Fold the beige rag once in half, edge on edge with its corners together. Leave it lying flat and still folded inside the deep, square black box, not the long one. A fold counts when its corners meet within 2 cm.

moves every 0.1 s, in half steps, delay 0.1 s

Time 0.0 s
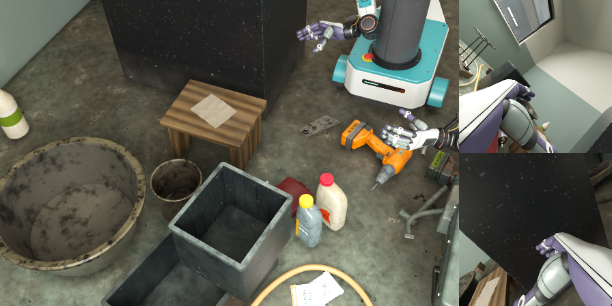C551 R547807626416535458457505590093t515490622i521603619m504605623r487605619l472601598e594751690 L604805523424485564560521577093t515510622i521397619m504395623r487394619l472398598e691770562

hold
R499500498
R495500489498496501500
R490500469495490503500
R484498449492482505500e490516488
R480496427491476508500e488522481
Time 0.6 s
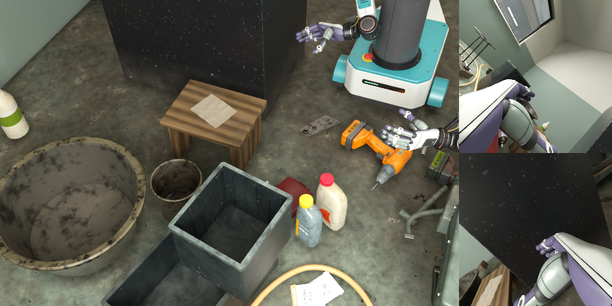C551 R546807623417533455454506589093t515490622i521603619m504605623r487605619l472601598e593752689 L604805523424485564560521577093t515510622i521397619m504395623r487394619l472398598e691770562

R478492408489470512500e481530474
R475486388486462516500e474534469
R478478370487456517500e469536465
R482470355487450520500e465540459
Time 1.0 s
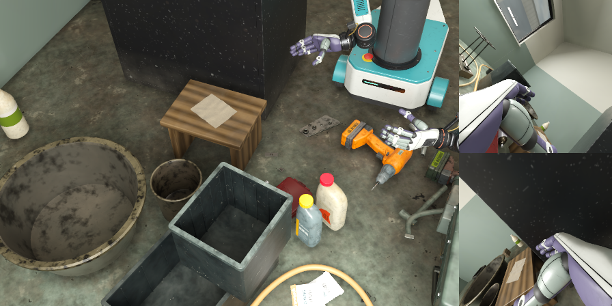C551 R542805602427521435435508576093t515490622i521603619m504605623r487605619l472602598e589758683 L604805523424485564560521577093t515510622i521397619m504395623r487394619l472398598e691770562

R489462344490444525500e459542453
R500456335493440530500e453542444
R511450330496438535500e448540436
R523448330501436539500e445538431
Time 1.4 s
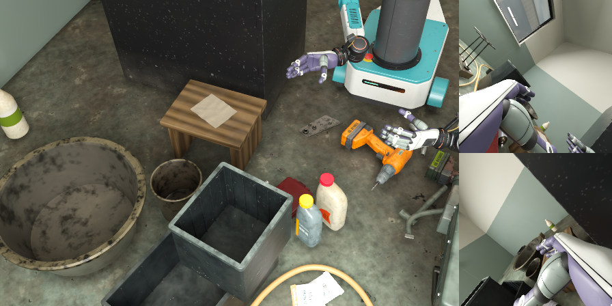C551 R541797568456504410410498544093t515490622i521603619m504605623r487605619l472602598e581768672 L604805523424485564560521577093t515510622i521397619m504395623r487394619l472399598e691770562

R533448335504434545500e440534427
R542452341509434549500e437528422 L500498500
R546462351515438550500e435522418
R546474363519442549500e434514414
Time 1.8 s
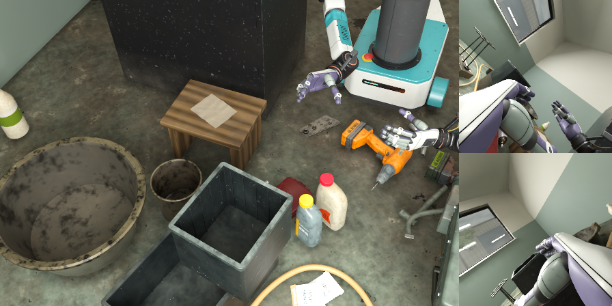C551 R549786531502500400406467498093t515490622i521603619m504605623r487605619l472602598e569775656 L604805523424485564560521577093t515510622i521397619m504395623r487394619l472398598e691770562

R542486375524446549500e434508414
R531496388530452547500e434500414
R518508401535458544500e437492414
R501512412537466540500
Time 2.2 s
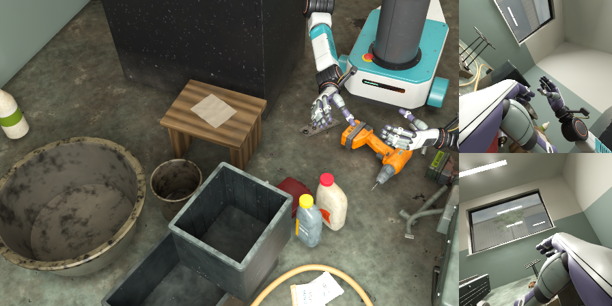C551 R559784503537524410432441457093t515490622i521603619m504605623r487605619l472602598e555777636 L604805523424485564560521577093t515510622i521397619m504395623r487394619l472398598e691770562

R479516421542476537500
R461514430544486536500e447476422
R442510442542494537500e447470427
R424502451541504536500e450466432
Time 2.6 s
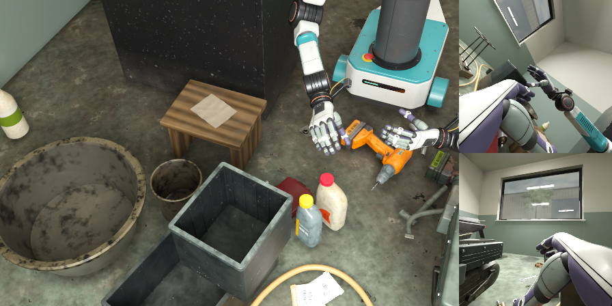C551 R556788486541559431461443428093t515490622i521603619m504605623r487605619l472602598e543773618 L604805523424485564560521577093t515510622i521397619m504395623r487394619l472398598e691770562

R413492460539512532500e455462436
R404484468535518530500e459460443
R402474476531520528500e463460448
R405468484526524526500e467462455
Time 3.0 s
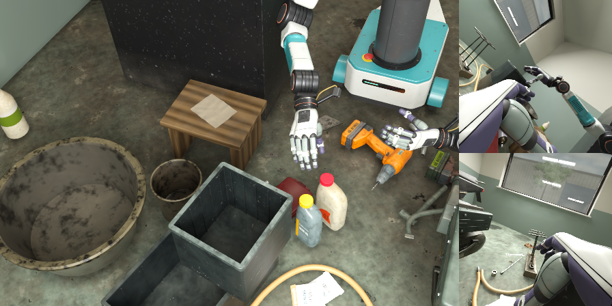C551 R537789478518584450467457416093t515490622i521603619m504605623r487605619l472602598e532765604 L604804523424485564560521577093t515510622i521397619m504395623r487394619l472398598e691770562

R409464491521526522500e471464461
R419460494519524519500e476466465
R429460500515522517500e481470470
R440464502511520514500e483476477
